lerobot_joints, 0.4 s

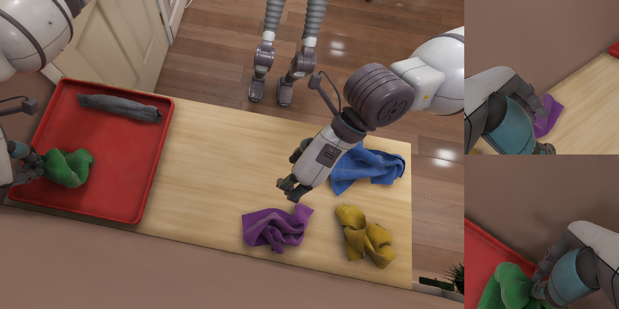R joints 97 49 -40 54 54 -78 -5, 897 -646 159, -17 -10 -98, 98 -7 -16, 0, tips 23 49 153, 30 66 155, 5 57 152. L joints 122 31 -94 97 66 -58 61, 819 -42 172, -5 -16 -99, -97 26 1, 44, tips 21 -26 153, 30 -90 155, 6 -90 154. Torso joints 400. Base. Camera 980 -177 765, -29 -1 -96, -14 99 3
{"right_j1.pos": 97.1, "right_j2.pos": 49.1, "right_j3.pos": -39.7, "right_j4.pos": 53.9, "right_j5.pos": 53.7, "right_j6.pos": -77.6, "right_j7.pos": -5.0, "right_grip.pos": 0, "right_thumb_x.pos": 23.3, "right_thumb_y.pos": 48.6, "right_thumb_z.pos": 153.4, "right_index_x.pos": 30.3, "right_index_y.pos": 66.4, "right_index_z.pos": 155.5, "right_middle_x.pos": 4.6, "right_middle_y.pos": 56.8, "right_middle_z.pos": 152.2, "left_j1.pos": 121.7, "left_j2.pos": 31.3, "left_j3.pos": -93.7, "left_j4.pos": 96.6, "left_j5.pos": 65.5, "left_j6.pos": -58.3, "left_j7.pos": 61.4, "left_grip.pos": 37, "left_thumb_x.pos": 20.8, "left_thumb_y.pos": -25.5, "left_thumb_z.pos": 153.0, "left_index_x.pos": 29.9, "left_index_y.pos": -90.1, "left_index_z.pos": 154.7, "left_middle_x.pos": 5.5, "left_middle_y.pos": -90.0, "left_middle_z.pos": 154.2, "t1.pos": 399.5, "forward.pos": 0.0, "left.pos": 0.0, "turn_left.pos": 0.0}

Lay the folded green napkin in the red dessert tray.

{"right_j1.pos": 96.5, "right_j2.pos": 49.7, "right_j3.pos": -41.2, "right_j4.pos": 53.9, "right_j5.pos": 55.1, "right_j6.pos": -75.3, "right_j7.pos": -4.5, "right_grip.pos": 0, "right_thumb_x.pos": 26.2, "right_thumb_y.pos": 83.7, "right_thumb_z.pos": 137.0, "right_index_x.pos": 28.4, "right_index_y.pos": 41.0, "right_index_z.pos": 143.4, "right_middle_x.pos": 6.5, "right_middle_y.pos": 50.8, "right_middle_z.pos": 148.8, "left_j1.pos": 121.7, "left_j2.pos": 31.3, "left_j3.pos": -93.7, "left_j4.pos": 96.5, "left_j5.pos": 65.5, "left_j6.pos": -58.3, "left_j7.pos": 61.3, "left_grip.pos": 37, "left_thumb_x.pos": 21.0, "left_thumb_y.pos": -25.2, "left_thumb_z.pos": 153.0, "left_index_x.pos": 29.9, "left_index_y.pos": -89.7, "left_index_z.pos": 154.6, "left_middle_x.pos": 5.6, "left_middle_y.pos": -89.7, "left_middle_z.pos": 154.6, "t1.pos": 399.6, "forward.pos": 0.0, "left.pos": 0.0, "turn_left.pos": 0.0}
